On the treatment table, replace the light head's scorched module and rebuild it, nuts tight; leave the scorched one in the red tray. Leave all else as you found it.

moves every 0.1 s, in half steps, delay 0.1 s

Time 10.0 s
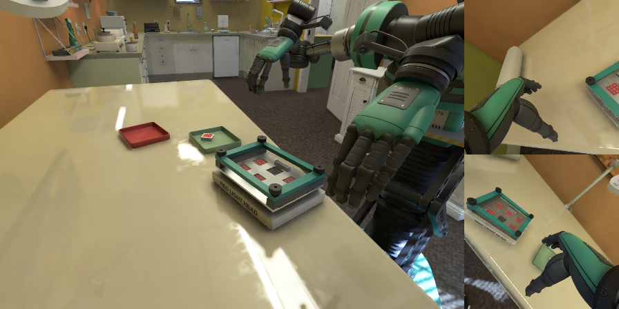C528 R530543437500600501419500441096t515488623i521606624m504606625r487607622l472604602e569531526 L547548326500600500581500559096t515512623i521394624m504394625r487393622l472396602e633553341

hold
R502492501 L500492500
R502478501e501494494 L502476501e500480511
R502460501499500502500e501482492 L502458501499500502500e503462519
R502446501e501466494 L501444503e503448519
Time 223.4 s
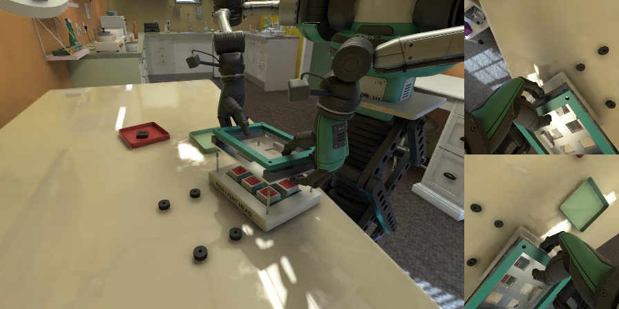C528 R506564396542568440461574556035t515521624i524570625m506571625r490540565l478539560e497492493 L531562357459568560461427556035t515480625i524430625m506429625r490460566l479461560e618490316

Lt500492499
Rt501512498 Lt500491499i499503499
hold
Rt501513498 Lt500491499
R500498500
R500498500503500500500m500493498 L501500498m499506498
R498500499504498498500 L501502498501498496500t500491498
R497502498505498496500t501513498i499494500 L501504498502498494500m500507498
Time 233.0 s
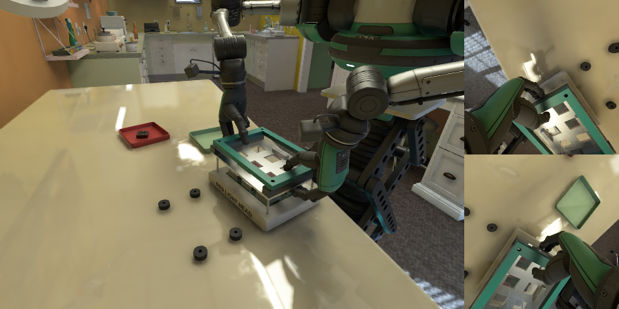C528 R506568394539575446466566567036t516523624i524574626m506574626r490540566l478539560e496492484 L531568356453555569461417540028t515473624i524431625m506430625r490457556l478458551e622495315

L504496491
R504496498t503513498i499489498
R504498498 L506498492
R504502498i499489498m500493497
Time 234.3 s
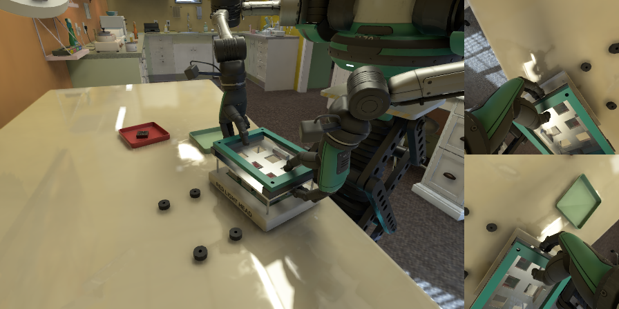C528 R506568394539574446466566567036t516521624i524572625m506572625r490540566l478539560e496492484 L531568355453556569461417541028t515473624i524431625m506430625r490457556l478458551e623495315

Rt501510498i498492498m500497498 L505498493
Rt501509498i498493498m500498498 Lt503482495
R501496498i499494498m500499498
Rt501508499 L503498495
R502494501t501507500i499494499m500499499 L501498498t502482495
R500494503t501506500i499494499 L500498500
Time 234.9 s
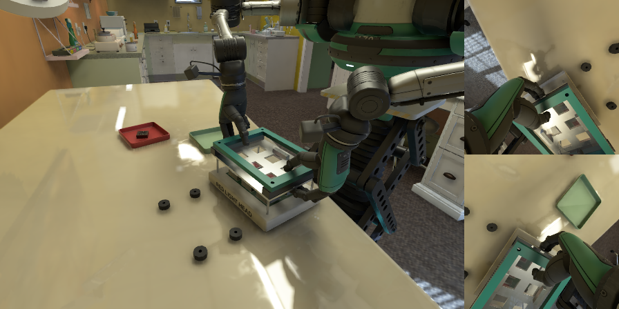C528 R506568394539575446466566567037t515521624i523573625m506574624r490540566l478539560e496492484 L531568355453555569461417540028t515473624i524431625m506430625r490457556l478458551e623495315

Rt501505499i499495499m500499499 L500498500
R500498503t501504499 L499498502
Rm500499500 Lt503483495
Rt500503500 L499498502
Rt500502500i500495499
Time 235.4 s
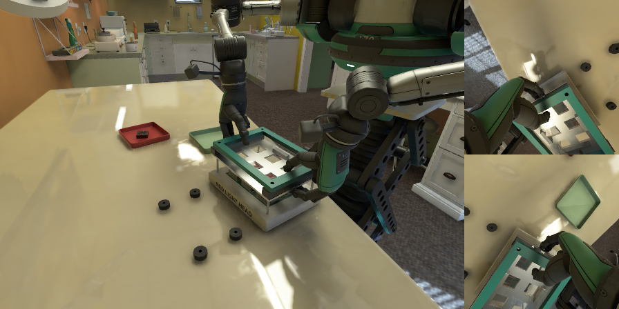C528 R506568394539575446466566567038t516521624i523574625m506575625r490540566l478539560e496492484 L531568356453556569461417540027t515473624i524430626m506430625r490457556l478458551e622495315

Rm499499500 Lt502484496i499510497
Rt500501500i500496500m499500500 Lm500511496
R499496502
Rt499500500i499496500
Ri499496499
Rt499499500
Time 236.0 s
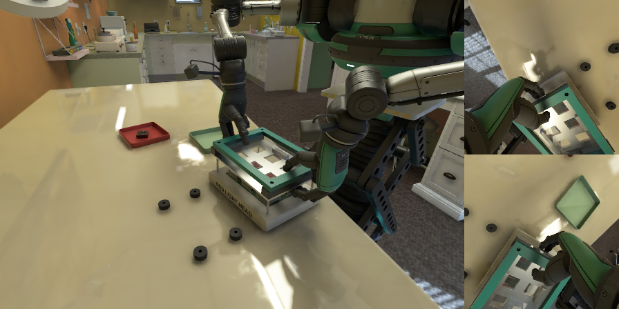C528 R506568394539575447466565568040t515520624i523575626m506575625r490540566l478539560e496492484 L531568356453556569461417540027t515473624i524431625m506430625r490457556l478458551e622495315

R503498500i500497499m501500500 L502498497
Rt500499501 L505498496
R503498500t500499501 L506498495
R504498498t500499501 L505498493i499509498
R501500498t500499500 L505498493t503483495
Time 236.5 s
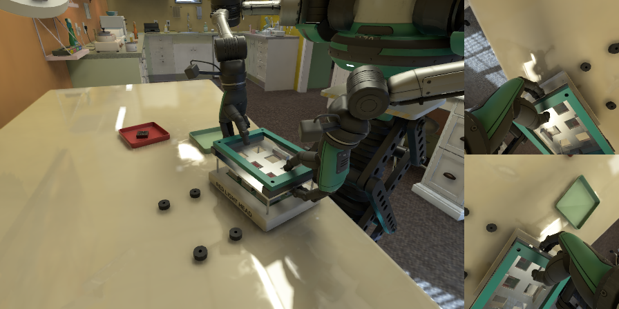C528 R506568394539575447466565568042t515519625i524575625m506576625r490540566l478539560e496492483 L531568355453556569461417540027t515473624i524431625m506430625r490457556l478458551e623495315

R501502498m500499500
R501502498i499497500
R501502498 L503500495
R500502500 L501500498
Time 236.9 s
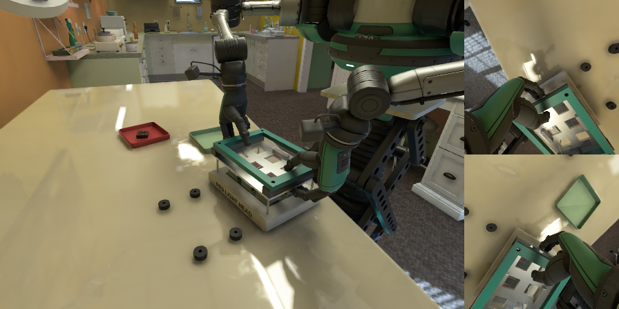C528 R506569394539575447466565568043t515518625i524575625m507576625r490540566l478539560e496492483 L531568355453556569461417541027t515473624i524431625m506430625r490457556l478458551e623495315

R499500502t501500500i500497500 L499500502
R498498503 L498498503
R498498503 L498498503
R496496502 L498498503
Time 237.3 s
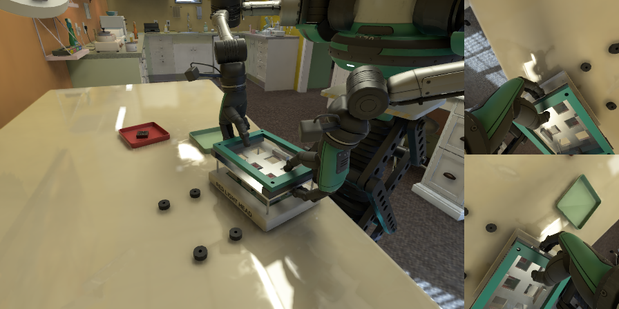C528 R506569394539575447466565568044t515517625i524576626m507576625r490540566l478539560e496492483 L531568356453556568461417541026t515472624i524431625m506430625r490457556l478458551e622495315

Lt502484496
hold
Ri500496499
R502498501
hold
Rm499499500
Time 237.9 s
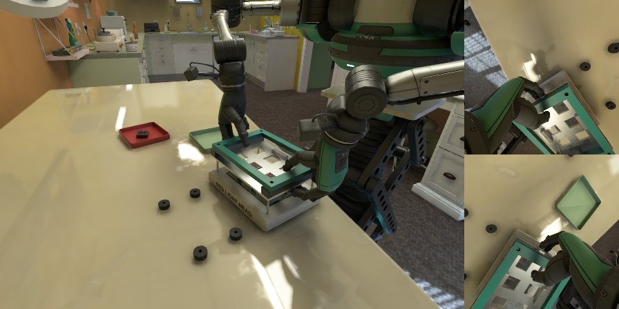C528 R505569394538575447466565568044t515517625i524576625m507576625r490540566l478539560e496492483 L531568356453556568461417541027t515472624i524431625m506430625r490457556l478458551e622495315

R500500500500500503500 L502502501
R500504500499500504500t500501499 L502506501497500500500
R502508501498500503500i499497499 L502508501496500502500
R502512501498500503500e500496500 L502510501
R500510500 L502510501
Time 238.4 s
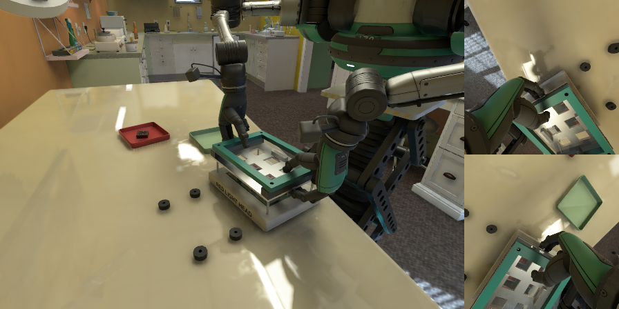C528 R505570394537576446465565567044t515517624i524576625m506576626r490540566l478539560e496493484 L531569356452556568462417541027t515472624i524431625m506430625r490457556l478458551e622496315

R500506500m501499499 L500508500
R500506500t499501500 L500506500
R500504500i500496500
Rt499501501
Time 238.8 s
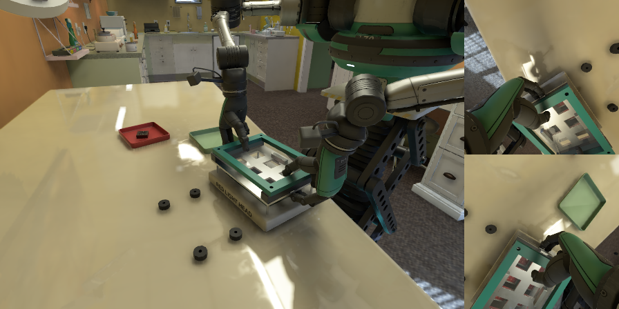C528 R505573394537576446464565567043t515518624i523576625m506575625r490540566l478539560e496493483 L531571356452556568462417541026t516472624i524431625m506430625r490457556l478458551e622497315

L500500500
hold
Rt500501500
hold
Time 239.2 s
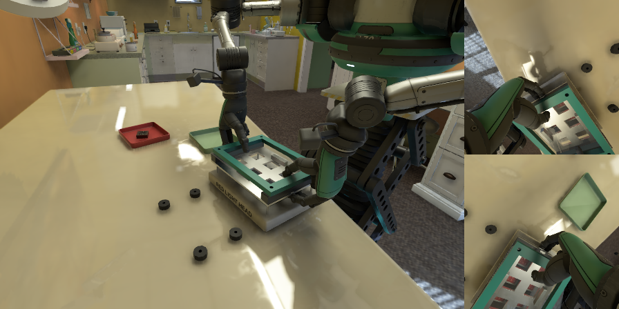C528 R505573394537576446464565567043t514518625i523576625m507576625r490540566l478539560e496493483 L531572356452556568462417542026t515472624i524431625m506430625r490457556l478458551e622497315

Rt501501500
R500498503500500500500t501503499i500497500 L500498503496500499500t501488497i499507498m500508497
R499500504496498499500t501507499m500498500r500500499l501500499 L499498504490502498500t500496499i500502499m500503499
R499502504491496499500t501511498i500495499m499496499r500500497l501500497 L497498508483504496500t500501500i500499500m500499500
R498502506488496496500t501511498i499493499m499494499 L496498509480506493500i500499500m500499500
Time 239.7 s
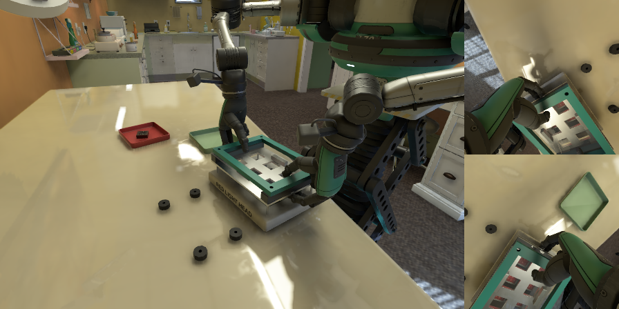C528 R505573394538574444464567565041t515520624i524576626m507576625r490540565l479539559e496493484 L531572356453559566462419545028t515472624i524429625m506429626r490457556l478458551e621496315

R497502508488494496500t500510499i499492499m500493499r500500497l501500497 L498498510481506492500t500502500i500499500m500499499
R497502508490494498500t500508499m500494499r500500497l500500498 L497498508486504495500t500502500m500499499
R498500506491496496500t500508499i500494499l500500498 L498500506492504497500t500503500i500501499
R499500504492498497500r500500497l500500498 Li499502499
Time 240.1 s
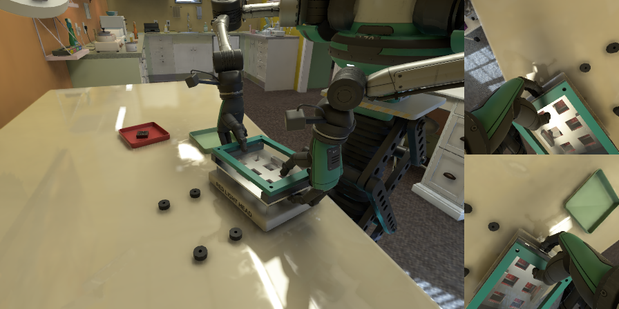C528 R505574395542568439464574557035t515523624i523573625m506572625r491540561l479539556e497495489 L530572357458568560461426555035t515475624i525425626m507425625r490457556l478458551e616494316

R498500503494498498500t500509498i500494499m500494498r499500497l500501498 Li499503499
R498498503496498499500t500509498l500501498 Li499504500m499502500
R498498503497498500500r500501498l500501498
R498498503497498500500l500501498 Li500505500
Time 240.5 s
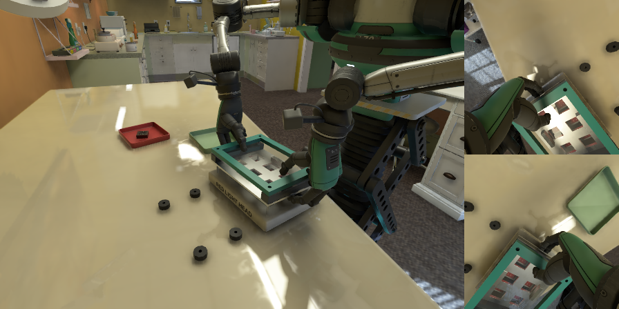C528 R505574395544564437464577553032t515525624i523571625m507571625r490540558l479540553e497496492 L530572357459568560461427556037t515477624i524425625m506425625r490457556l478458551e615494316

Rr500501499 Lm500503499
R499498502498500499500t499508498r499501499l500501499
Rr499501499l500501499 Lt500499500i499505499
Rm500495498r500501499
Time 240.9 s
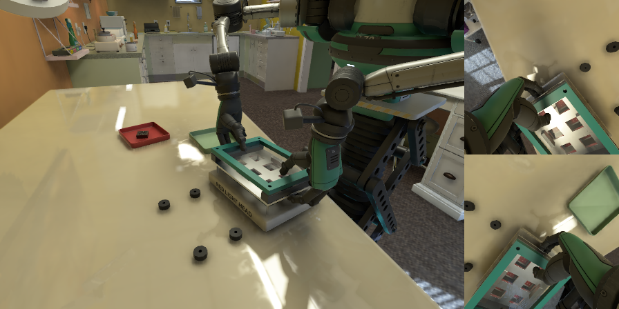C528 R505574396545563436465578552031t515525624i523571625m507571625r490541557l478541551e498496493 L530572357459568560461427556037t515477624i524426626m506426625r490457556l478458551e615494316

R499498502t500508499r500502499 Li499505499
hold
Lm500503499
R499500502t500506499i500496500m500496499 Lt500498500
R499504502502500504500t500502500i500499500m500499500 L499502502i500505499
R500508500t500499500i500501500m500501500r500499500 L499506502
R503510500505498503500 L502510501i500505500
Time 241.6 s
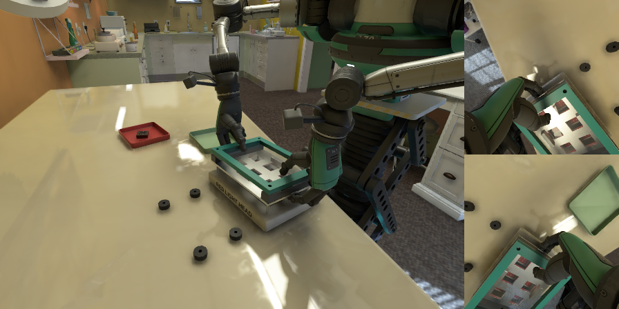C528 R505575396544563436464578552032t514525624i523571625m507572625r490543556l478542551e497496493 L530572357459568560461427556036t515477624i524426625m506426625r490457556l478458551e615494316

R503512500505500503500 L502512501t501498500m500502500
R502510501505500503500 L500512503
R502506501 L500508503
R502504501 L500504503
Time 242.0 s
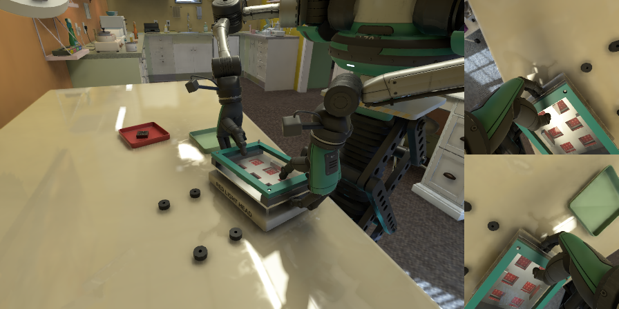C528 R505577395543566438462575554035t515524624i524574625m507573625r490542556l478542551e497497491 L530575357459568560461427556035t515477624i525427626m506426625r490457556l478458551e615495316

R502506501502500501500i500498499 L499504502
Ri500497499 Li499505499
R503504500
hold
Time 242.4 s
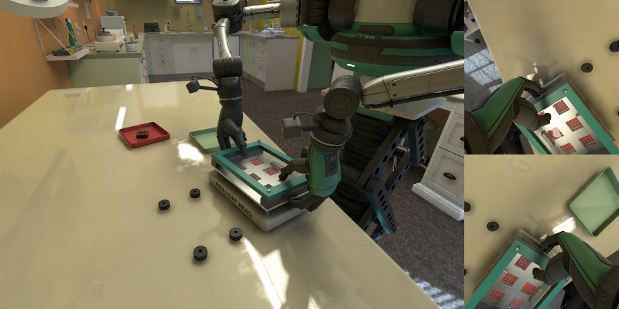C528 R505578396542567439462574555035t515523624i524573625m507572625r490542556l478542551e497497490 L530576357459568560461427556035t516477624i524427626m506427625r490457556l478458551e615496316

Rt500502499 Lt500497500i499504499
Lm500500499
Rt500503499 Lm500499500
Rt499499500i499501500m500505500 Lt499497499
R503502500t500492500i499508500m500512499r500498502l500499503
R503500500t500489501i500510501m499513500r500498506 L502502501t500497499
R503498502t500490500m499514500r500499505l501498506
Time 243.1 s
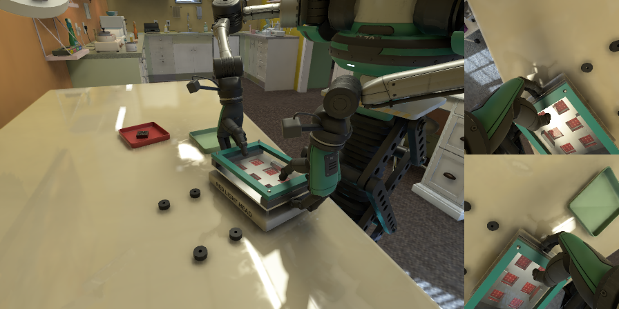C528 R505577395542567439461574555042t514519624i523577625m507574624r490541557l478541552e497497490 L530576357459568560461427556035t515477624i524427625m506427625r490457556l478458551e615496316

R502498504503500500500t500496501i501506501m499513501r500500504l500499503 Li500504499
R502498504i501505500m499512501r500500502l500500503 L500502500
R502498504502500501500i501505500r500500502l500500502 Lt500496499
R502498504507500505500r500500502 Lm500498500
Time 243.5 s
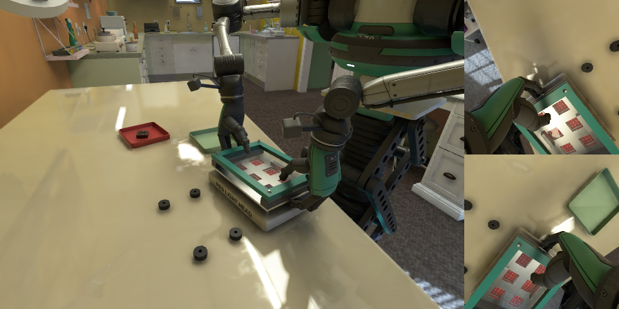C528 R506576395542568440461574555056t514512625i524582626m506583624r490540562l478540557e497496489 L530576357459568560461427556035t515477624i524427625m506427625r490457556l478458551e615496316

R501498506511500508500t501500500m500506501r500500502 Lt500496500
R498500506520502514500r500500502l501500501 Lm500498501
R498502506526500518500r500500502
R497502505526500518500i500498500m500500501r500500502 Lm500498501
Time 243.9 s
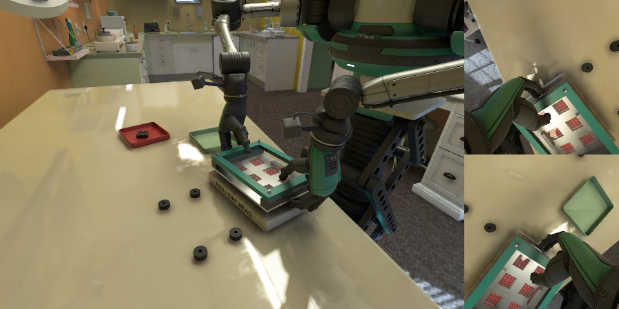C528 R505576396536577448456564563059t515512625i524585626m506588625r490540565l478540558e496495486 L530576357459568560461427556035t516477624i524427625m506427625r490457556l478458551e615496316

R496502502521500515500i499497500m501495501l500499501
R499504502513500509500i499496500m501493500
R500504500 Lt499496499m500497500
Ri500499500m500497499 Li500503500
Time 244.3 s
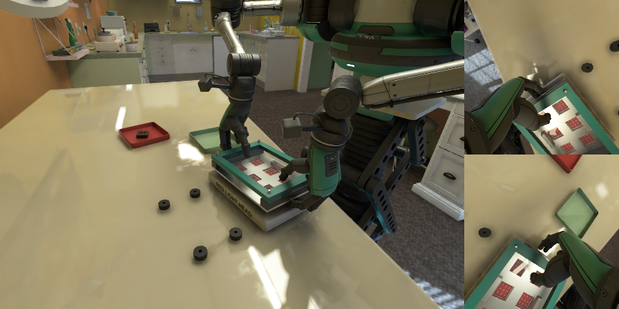C528 R505577397529586458450551571056t515512625i523582626m507583626r490540566l478539559e496493478 L530576357459568560461427556034t515477624i524427625m506427625r490457556l478458551e615496316

hold
Rt500501500
Lm500497501
Rt500502500 Lt499500500i499502500m500494501r500501501l500500501
L500500500t499508501i499495500m500487501r500502503l500501504
L500498500t499511500i499494499m500486500l500501503
L500496500t499511500i499493499m500486500r500501506l501502505
